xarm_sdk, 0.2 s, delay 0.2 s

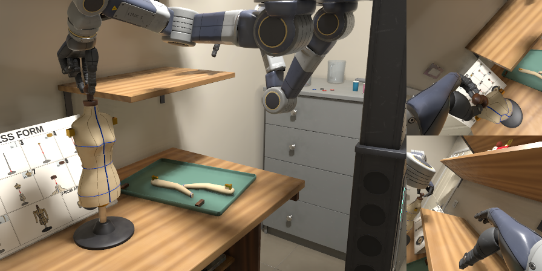R 484 -97 465, 38 55 -74, 57 49 66, 96, tips 15 -12 123, 21 106 124, 4 106 125, -13 107 122, -28 104 102. L 498 394 396, -1 -1 -100, -92 40 1, 24, tips 15 -27 125, 24 -66 125, 6 -64 125, -11 -43 56, -22 -42 50. Base. Camera -227 1043 560, 51 -81 -30, -85 -52 -3
right.set_servo_cartesian([483.8, -97.4, 465.2, 138.4, -7.0, 137.3])
right.set_gripper_position(850)
right.move_thumb(14.9, -12.0, 123.1)
right.move_index(21.1, 105.6, 124.2)
right.move_middle(4.0, 106.3, 125.3)
right.move_ring(-12.5, 106.7, 121.6)
right.move_little(-28.1, 104.4, 102.2)
left.set_servo_cartesian([497.9, 394.2, 395.9, 179.5, -0.8, -113.6])
left.set_gripper_position(208)
left.move_thumb(15.3, -26.6, 124.7)
left.move_index(23.9, -66.0, 125.4)
left.move_middle(5.8, -64.1, 124.8)
left.move_ring(-10.5, -43.3, 55.6)
left.move_little(-22.0, -41.8, 50.4)
base.move(0.0, 0.0, 0.0)

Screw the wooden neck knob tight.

right.set_servo_cartesian([484.1, -96.9, 465.1, 138.4, -7.1, 137.3])
left.set_servo_cartesian([498.0, 395.5, 395.0, 179.4, -0.9, -113.5])
left.set_gripper_position(330)
left.move_thumb(15.2, -20.0, 124.6)
left.move_index(23.9, -72.9, 125.4)
left.move_middle(5.8, -72.0, 124.8)
left.move_ring(-10.5, -41.3, 59.6)
left.move_little(-22.0, -40.8, 53.4)
base.move(0.0, 0.1, 0.0)
